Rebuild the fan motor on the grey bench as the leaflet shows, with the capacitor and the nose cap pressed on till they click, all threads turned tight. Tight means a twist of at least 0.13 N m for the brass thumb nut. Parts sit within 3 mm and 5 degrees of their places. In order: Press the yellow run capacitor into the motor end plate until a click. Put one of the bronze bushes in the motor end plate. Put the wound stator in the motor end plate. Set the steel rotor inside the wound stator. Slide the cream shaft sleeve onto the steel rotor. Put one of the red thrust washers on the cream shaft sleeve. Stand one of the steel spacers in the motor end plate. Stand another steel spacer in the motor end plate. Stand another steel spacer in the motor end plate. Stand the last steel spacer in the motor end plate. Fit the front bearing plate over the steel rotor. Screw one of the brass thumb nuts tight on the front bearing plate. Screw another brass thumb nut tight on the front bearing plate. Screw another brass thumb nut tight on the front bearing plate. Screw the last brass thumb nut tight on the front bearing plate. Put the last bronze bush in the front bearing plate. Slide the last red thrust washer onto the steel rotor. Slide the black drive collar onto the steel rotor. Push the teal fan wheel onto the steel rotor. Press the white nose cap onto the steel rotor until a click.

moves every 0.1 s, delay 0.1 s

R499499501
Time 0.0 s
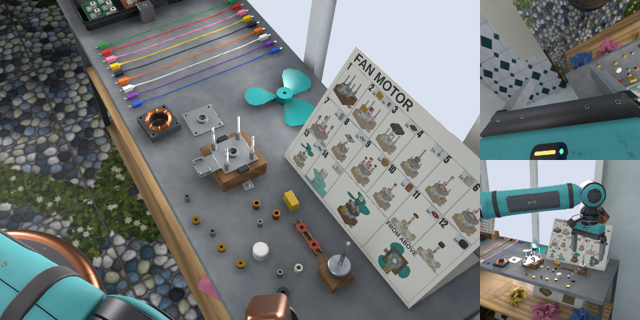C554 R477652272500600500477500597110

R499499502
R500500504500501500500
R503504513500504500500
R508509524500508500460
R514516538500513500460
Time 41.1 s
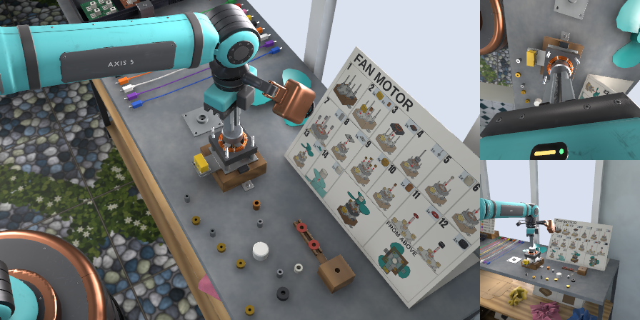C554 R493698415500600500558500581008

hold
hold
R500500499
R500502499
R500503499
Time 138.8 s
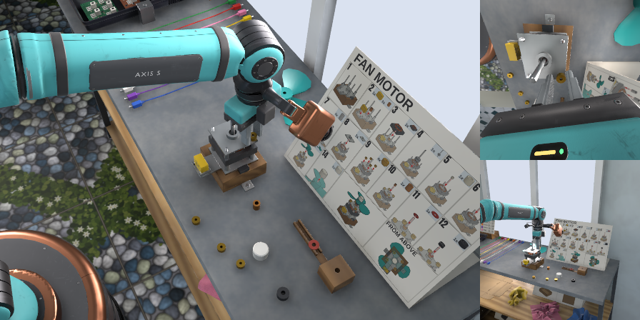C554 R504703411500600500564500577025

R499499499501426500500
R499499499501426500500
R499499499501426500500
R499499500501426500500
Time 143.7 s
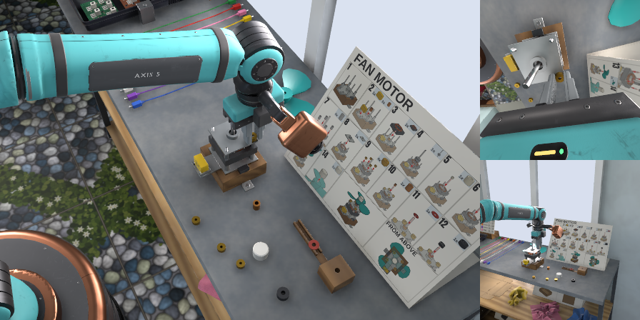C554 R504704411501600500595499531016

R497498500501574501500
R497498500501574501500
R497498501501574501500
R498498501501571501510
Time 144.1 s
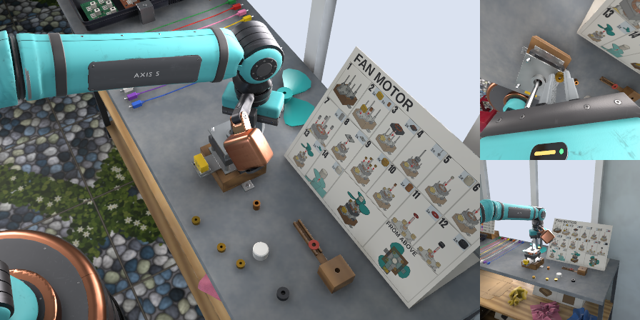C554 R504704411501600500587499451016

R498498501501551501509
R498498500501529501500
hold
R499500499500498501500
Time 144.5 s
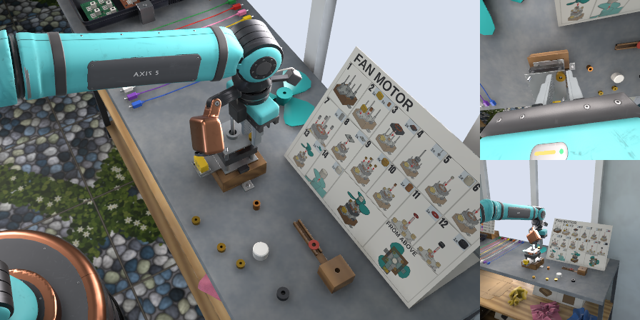C554 R503703411501600500556500417025

R499499500500477500500
R499499500500454500500
R499498500500436500500
R499499499500428500500
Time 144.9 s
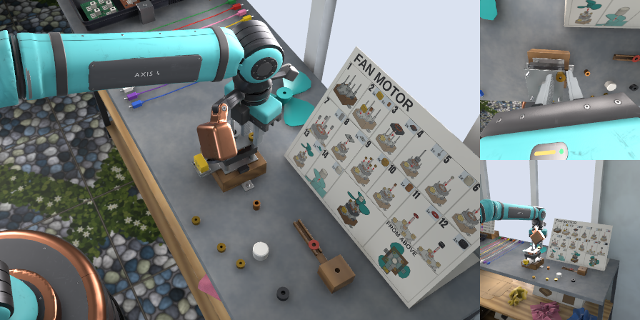C554 R503703411500600500578500437025

R500499499500426500500
R499499499500426500500
R499499500500426500500
R499499500500426499500
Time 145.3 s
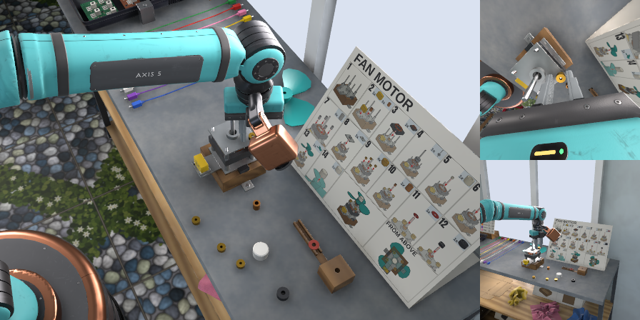C554 R504703411499600500597501525025

R499498500500426499500
R499498499500426499500
R499498499500426500500
R499499499501426500500
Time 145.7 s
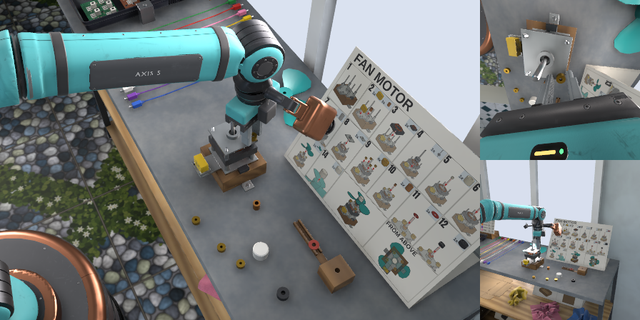C554 R503703411500600499546501589025

R500499499501427500500
R499499499501427500500
R499499499500427500500
R499499500500426500500
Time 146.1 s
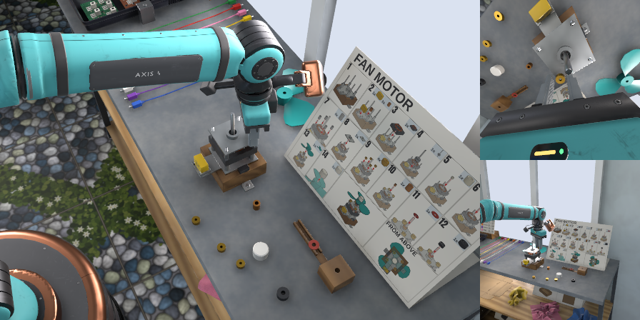C554 R503703411500600500466500594025

R499499500500426500500
R500499500501426500500
R499499499501426500500
R500498499500426501500
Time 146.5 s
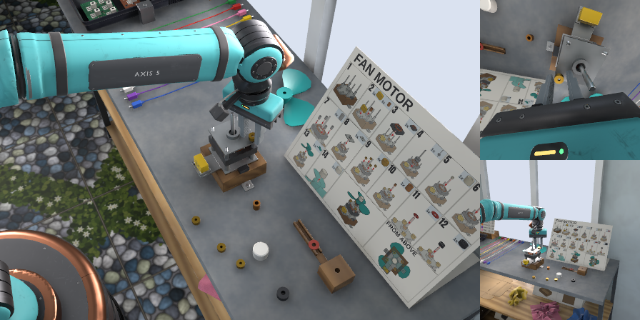C554 R504703411501600500407501537025

R499498499500426501500
R499498500500426500500
R499499499500427500500
R499499499500427500500
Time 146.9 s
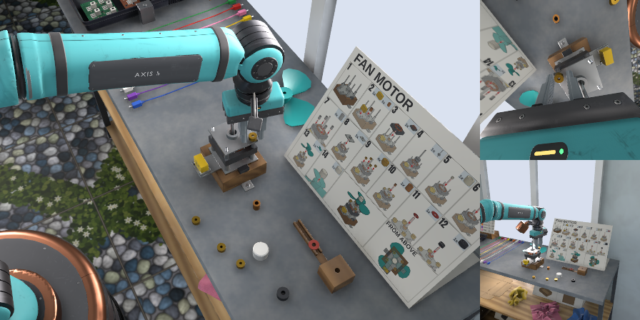C554 R504703411500600500406500465025

R500499499499427500500
R500499500499426501500
R499499500499426500500
R499499500500430501500
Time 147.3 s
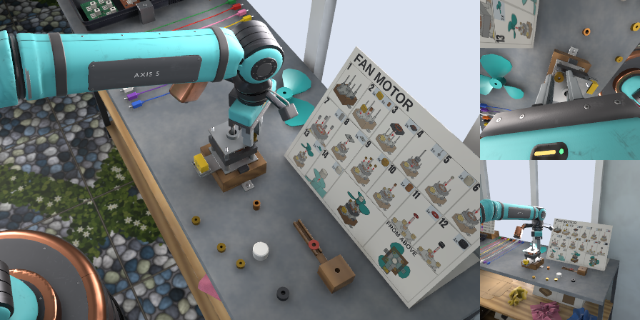C554 R504703411500600500472500404025

R499499499500449500500
hold
hold
R499499500500498500475
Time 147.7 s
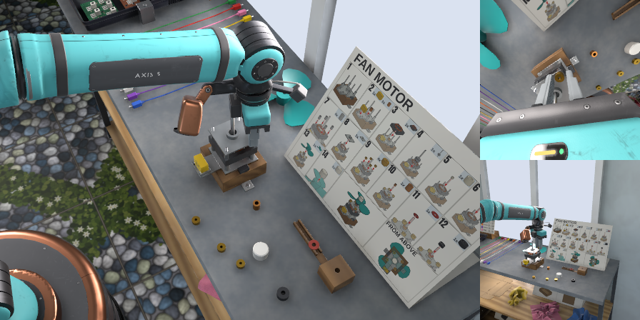C554 R504703411500600500517500401025

R499499500
hold
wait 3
R499499499500523500500
R499499499500547500500
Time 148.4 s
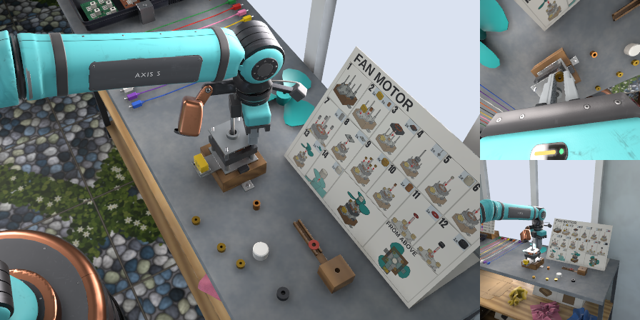C554 R504703411500600500517500401016

R499499499500566500500
R499499499500572500500
R499499499500573500500
R499499499500574500500
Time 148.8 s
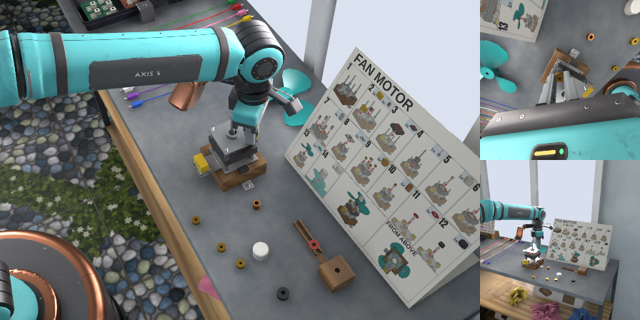C554 R504703411500600500450500414016

R499499498500574500500
R498499498500574500500
R498499498500574500500
R498499497500574500500
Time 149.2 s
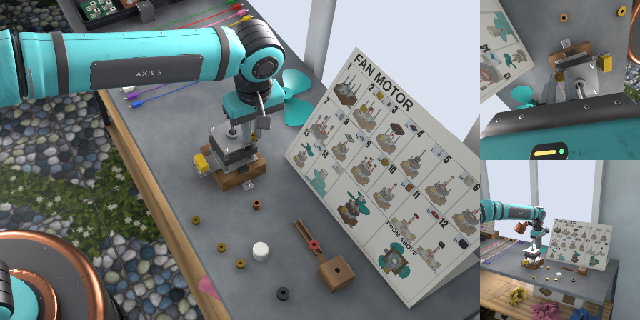C554 R504703411500600500405500469016

R498498497500574500500
R497498497500574500500
R497498497500574500500
R496498497500574500500
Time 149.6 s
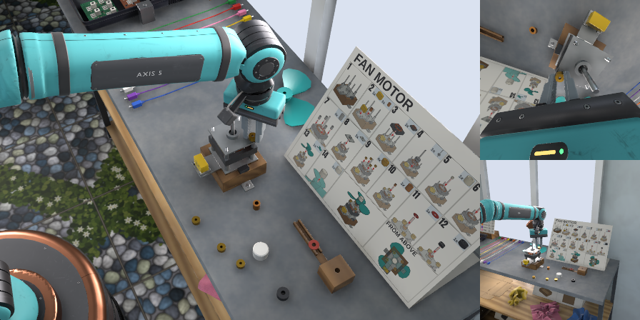C554 R504703411500600500413500550016

R496498498500574501500
R496498498499574501500
R496498498499574501500
R496498498499574501500
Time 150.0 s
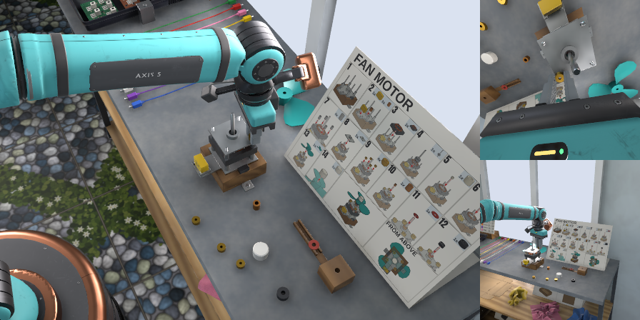C554 R504703411501600501478499598016

R496498499500574501500
R496498499500575501500
R497498499500575501500
R498498499500575501500
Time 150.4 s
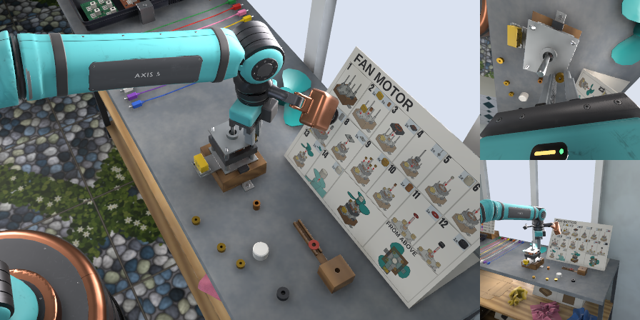C554 R504704411501600501557499582017

R499498498500574501500
R498499498500570501500
R497499498499551501500
R497499498499529501500
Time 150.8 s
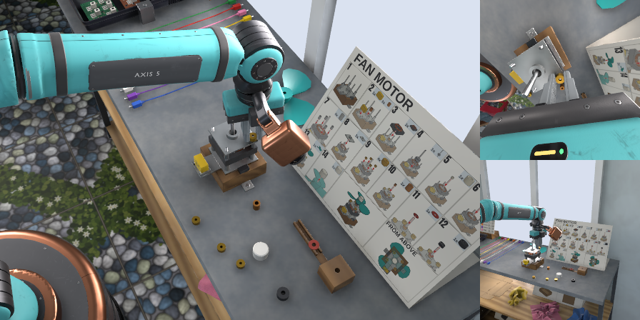C554 R504703411501600501600499505017

hold
hold
R497499499500501501500
hold
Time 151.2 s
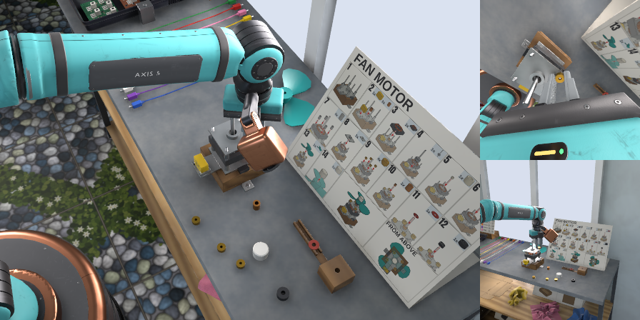C554 R504703411501600500599499489017

R497499499500501501510
R497499499500501501508
hold
hold
hold
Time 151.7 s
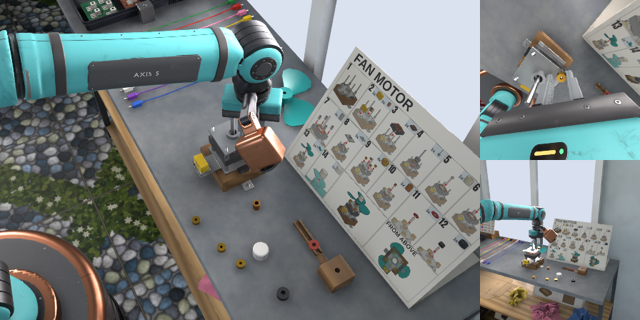C554 R503703411500600500599500488025

hold
hold
R499496500
R499493499500499500500
R499483498500498500500
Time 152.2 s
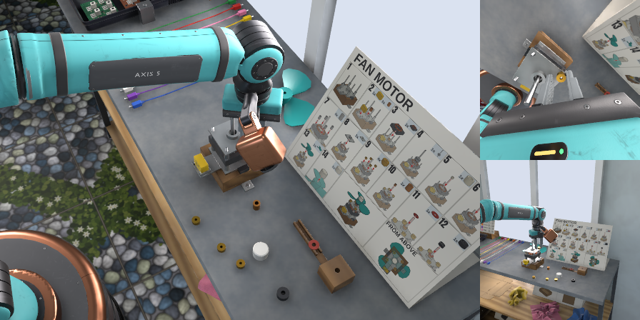C554 R503703411500600500599500488025

R499475495500496500500
R499473488500489500500
R497478478500480500507
R496495465500468500500
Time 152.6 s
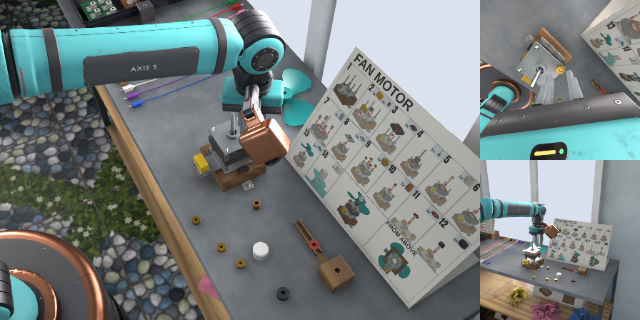C554 R503696409500600500600500495025

R495511454500458500500
R494524447500451500500
R494531443500447500500
R493534441500446499500
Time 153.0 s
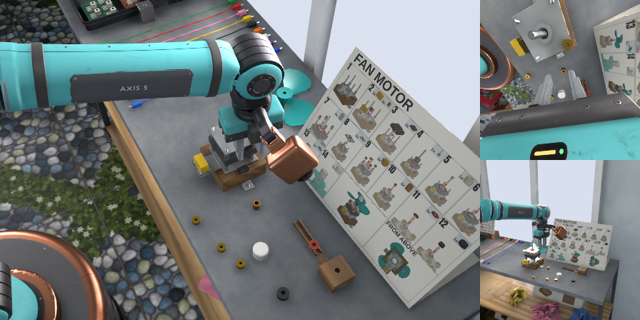C554 R502700395500600500592500540032

R493535441500445499500
R493535441500445499500
R493535441500445500500
R493535442500445500500
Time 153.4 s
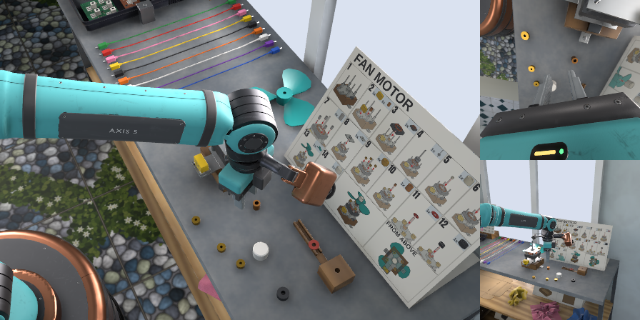C554 R500713373500600500545500590032

R493533444500447499500
R494529451500453499500
R495523459499462499500
R497516472499474500500
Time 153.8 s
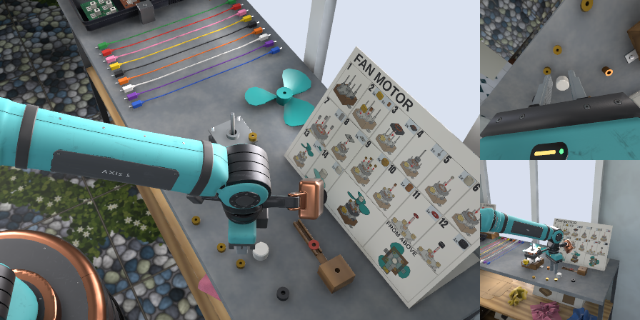C554 R498722358500600501496499600032

R498509483499485500500
R499504493500493500500
hold
hold
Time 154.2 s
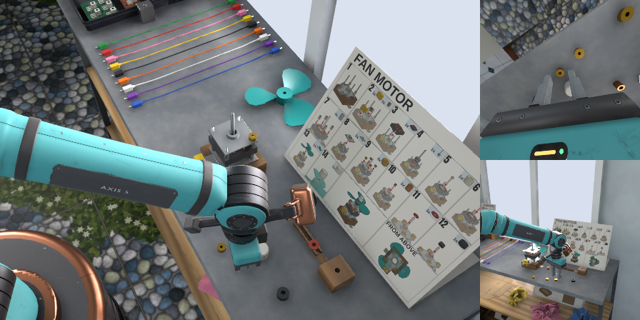C554 R498726352500600500478500597032

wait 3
R499498501
hold
hold
R499501501
R499504501
R499510501
R499514500
